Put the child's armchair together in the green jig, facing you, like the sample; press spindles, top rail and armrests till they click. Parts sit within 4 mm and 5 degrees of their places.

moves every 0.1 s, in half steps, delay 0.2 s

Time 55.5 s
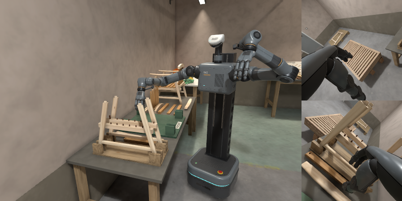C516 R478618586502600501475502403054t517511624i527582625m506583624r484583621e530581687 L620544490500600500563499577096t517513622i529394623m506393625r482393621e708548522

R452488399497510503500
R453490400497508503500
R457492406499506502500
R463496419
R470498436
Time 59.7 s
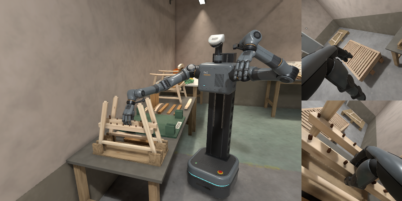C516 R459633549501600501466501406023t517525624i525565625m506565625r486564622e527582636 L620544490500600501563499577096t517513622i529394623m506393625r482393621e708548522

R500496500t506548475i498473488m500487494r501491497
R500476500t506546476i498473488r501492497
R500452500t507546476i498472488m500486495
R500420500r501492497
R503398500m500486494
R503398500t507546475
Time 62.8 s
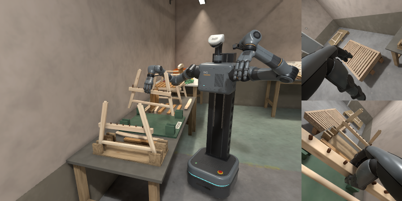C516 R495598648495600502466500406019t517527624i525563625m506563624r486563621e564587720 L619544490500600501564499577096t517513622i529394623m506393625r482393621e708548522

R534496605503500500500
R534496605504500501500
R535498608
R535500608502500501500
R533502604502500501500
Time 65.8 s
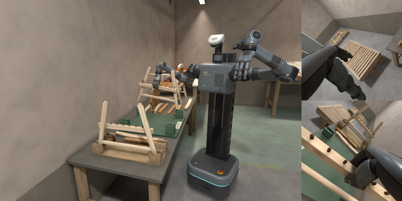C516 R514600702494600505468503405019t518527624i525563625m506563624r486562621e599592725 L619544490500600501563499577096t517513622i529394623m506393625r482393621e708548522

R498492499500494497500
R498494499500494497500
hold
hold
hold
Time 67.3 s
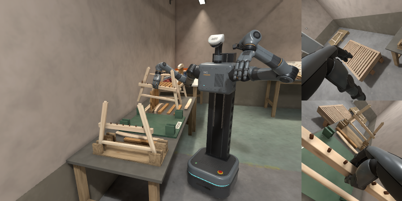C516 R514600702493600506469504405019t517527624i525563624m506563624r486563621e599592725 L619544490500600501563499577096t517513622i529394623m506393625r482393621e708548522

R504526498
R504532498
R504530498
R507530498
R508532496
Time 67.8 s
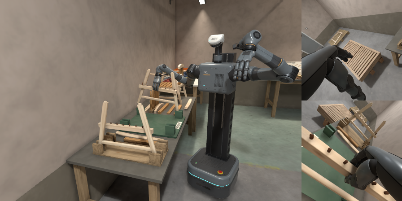C516 R514606702493600506469504405019t517527624i525563624m506563624r486563621e601594724 L619544490500600501563499577096t517513622i529394623m506393625r482393621e708548522

R511532496
R512530495
R514528496
R515528494
R515530494
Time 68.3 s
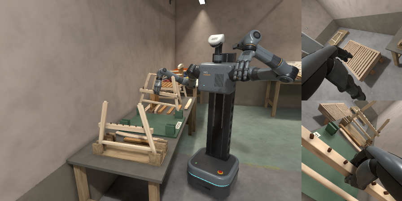C516 R517616701493600506469504405019t517527624i525563624m506563624r486563621e606597720 L619544490500600501563499577096t517513622i529394623m506393625r482393621e708548522

R512530495
R501528498498500496500
R489526504498500490500
R481528507498500487500
R478526508496500486500
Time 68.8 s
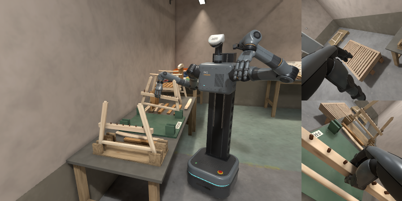C516 R519625700495600505469503405019t517527623i525563624m506563624r486563621e610600718 L620544490500600501564499577096t517513622i529394623m506393625r482393621e708548522

R478522508496500489500
R481520507498500490500
R489510504500500494500
hold
hold
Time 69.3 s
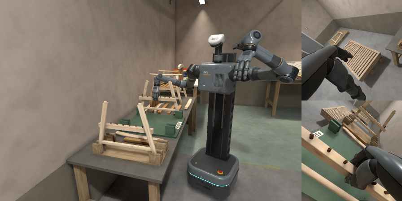C516 R514632702506600502470503405019t518527623i525563624m506563624r486563621e601600719 L620544490500600501564499577096t517513622i529394623m506393625r482393621e708548522

hold
R499498502
hold
hold
hold
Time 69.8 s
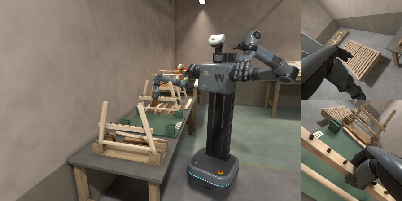C516 R514632702506600502470504405019t518527624i525563624m506563624r486563621e600600719 L620544490500600501563499577096t517513622i529394623m506393625r482393621e708548522

R500496500
Rt505546476i498473488
hold
hold
R500496500
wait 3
R500500500t504539483i498478491m500490496r500495499
R499504502t501516496i499491498m500496499r500498500
R497506503t500499500i500501500m500501500r500501500
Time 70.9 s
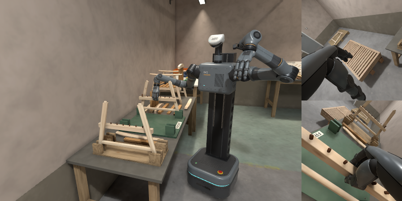C516 R514632702506600502470503405019t517527624i525563625m506563624r486563621e601600719 L620544490500600501564499577096t517513622i529394623m506393625r482393621e708548522

R497508503498500499500t500499500i500501500m500501500
R497508503t500499500i500502500m500502500r500502500
Rt500499500i500502500m500502500r500503500
Rt500496499i500505500m500505500r500505500
Rt500491499i501510500m500510500r499510500
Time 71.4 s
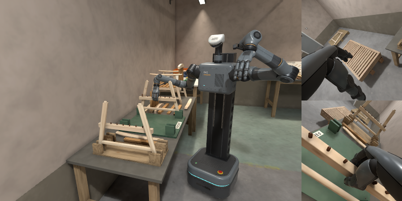C516 R513633702506600501470503405025t517524624i525566625m506565624r486564621e600600719 L620544490500600501563499577096t517513622i529394623m506393625r482393621e708548522

Rt500488499i501514499m500515500r499513500
Rt499489500i501513500m500514500r499513500
Ri501508500m500508500r499509500
Rt500497500
hold
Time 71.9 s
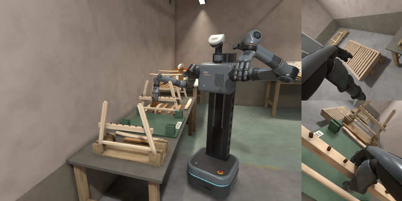C516 R513633702506600501470503405052t517512623i527581625m506581624r484580621e600600719 L620544490500600501563499577096t517513622i529394623m506393625r482393621e708548522

hold
hold
hold
R500498500
R500480500
R500458500
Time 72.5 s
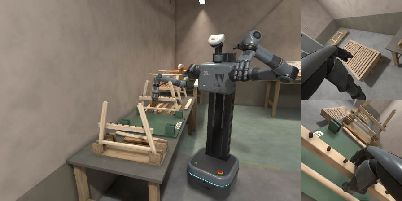C516 R513633702506600501470503405055t517511623i527582625m506582624r484583621e600600719 L620544490500600501563499577096t517513622i529394623m506393625r482393621e708548522

R501442498
R500432497
R491434489
R477438481
R465434470
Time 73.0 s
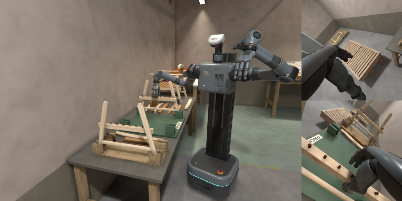C516 R513621702506600501470503405055t517511623i527582625m506582624r484583621e598597722 L620544490500600501563499577096t517513622i529394623m506393625r482393621e708548522

R456426463
R452424457
R449422455502500501500e434442520
R446426452e433434517
R446428449500498500500e428444502
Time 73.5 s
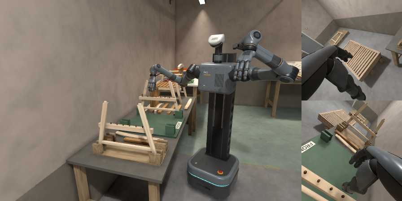C516 R503602694506600502470504405055t517511623i527582625m506582624r484583621e584591725 L620544490500600501564499577096t517513622i529394623m506393625r482393621e708548522

R441434445
R438442443
R435450437
R436456433499498502500
R437462431
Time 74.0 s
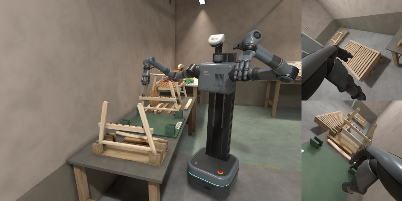C516 R488584680507600503470505405055t517511623i527582625m506582624r484583621e564575725 L620544490500600501563499577096t517513622i529394623m506393625r482393621e708548522

R441466434e445444469
R448472443
R459480455
R477488475
R491496492
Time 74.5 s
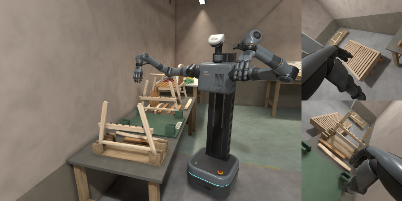C516 R471573663507600503471505404055t517511623i527583625m506582624r484583621e546561716 L620544490500600501563499577096t517513622i529394623m506393625r482393621e708548522

hold
hold
hold
hold
hold
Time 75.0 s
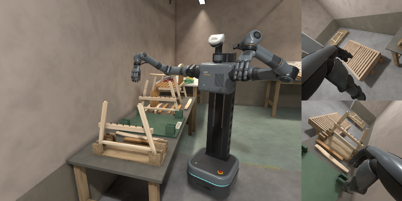C516 R468572660506600503471504404055t517511623i527583625m506582624r484583621e544558714 L620544490500600501563499577096t517513622i529394623m506393625r482393621e708548522

R498500499
hold
R500500500
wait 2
B500500503
B500500513
R500500500 B500500528
R500500497500498500500 L504500498 B500500544
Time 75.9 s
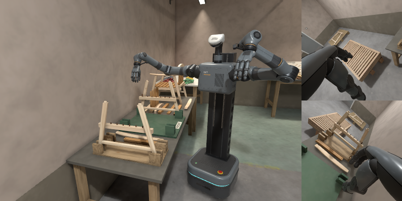C516 R468572660506600503471504404055t517511623i527583625m506582624r484583621e544558714 L620544490500600501563499577096t517513622i529394623m506393625r482393621e708548522

R502498494 B500500556
R502498494 B500500566
L503500500 B500500572
B500500573
L502500501 B500500572
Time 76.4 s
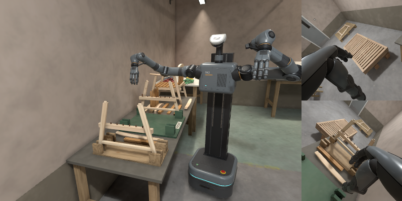C516 R467572629505600503488504401055t517511623i527583625m506582624r484583621e533558696 L645544487500600501550499587096t517513622i529394623m506393625r482393621e727548534

B500500568
B501500560
B501500549
R499500502 L497500500 B500500536
B500500522
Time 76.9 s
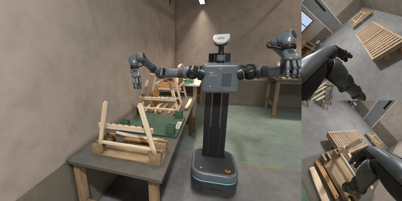C516 R475572583504600505514504401055t517511623i527583625m506582624r484583621e522558664 L685544492500600501526499597096t517513622i529394623m506393625r482393621e752548559

R499500504 L496498502 B502500507
R498500506 B509500493
L497500497 B521499483
B534499474
L495506488 B545499470
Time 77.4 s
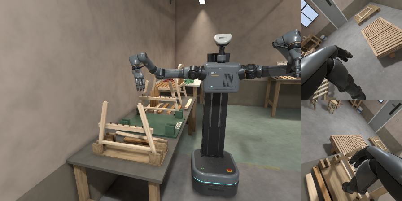C516 R479572571504600505521504402055t517511623i527583625m506582624r484583621e520558654 L694544494500600500519500598096t517513622i529394623m506393625r482393621e756548564

R496504492 B553498465
L497502495 B559498458
B563497454
B563498455
R499502502 B561498456
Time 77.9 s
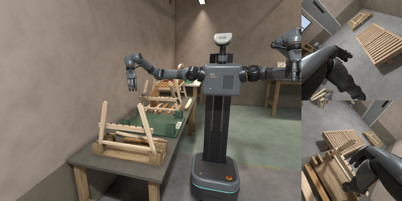C516 R466572570504600505508504400055t517511623i527583625m506582624r484583621e517558647 L668544464500600501532499595096t517513622i529394623m506393625r482393621e739548526

B555498460
B547498464
B537499473
R502498504 B525499483
L506498505 B512500492
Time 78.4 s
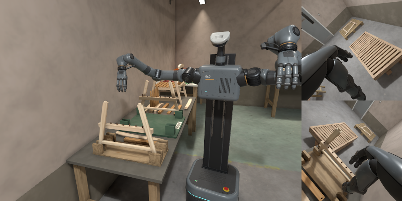C516 R449573569505600504492504400055t517511623i527583625m506582624r484583621e512558638 L631545432500600501547499589096t517513622i529394623m506393625r482393621e712548483

hold
R505494504 L508496506
R503496503
hold
hold
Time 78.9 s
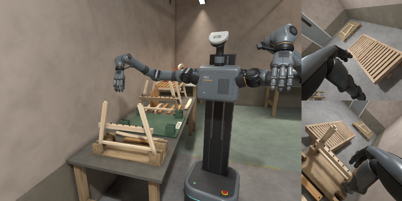C516 R445572569505600504489504401055t517511623i527583625m506582624r484583621e510558635 L625544427500600501549499587096t517513622i529394623m506393625r482393621e706548475

hold
hold
hold
hold
R507520495500502500500
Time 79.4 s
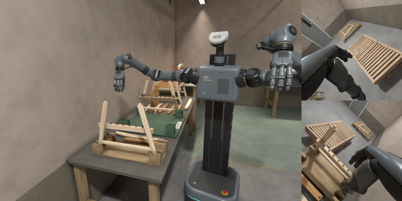C516 R445572569505600504489504401055t517511623i527583625m506582624r484583621e511558635 L624544427500600501549499587096t517513622i529394623m506393625r482393621e706548474

R515542492499506502500
R520564488499508502500
R525576482499510502500
R526586469499510502500e526536522
R522590458499512502500e520524517
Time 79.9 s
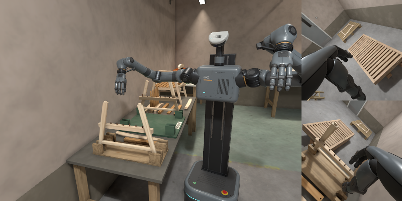C516 R448580568505600503485504401055t517511623i527583625m506582624r484583621e513563638 L624544427500600501549499587096t517513622i529394623m506393625r482393621e706548474

R517586446497512503500e509518505
R510578435496510502500e498508496
R504566424496510502500e483498480
R499558418499510502500
R495548412499508502500
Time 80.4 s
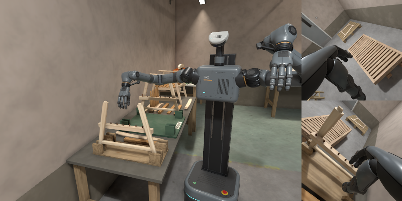C516 R453603555503600501475502403055t517511623i527583625m506582624r484583621e517569641 L624544427500600501549499587096t517513622i529394623m506393625r482393621e706548474

R494540414497506503500
R494530424497506503500
R492522441
R494510466499504502500
hold
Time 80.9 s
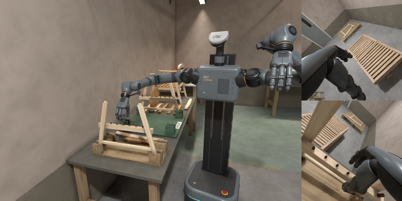C516 R452616533502600501468501405055t517511623i527583625m506582624r484583621e508566630 L624544427500600501549499587096t517513622i529394623m506393625r482393621e706548475

hold
hold
R500500500
hold
R500510500
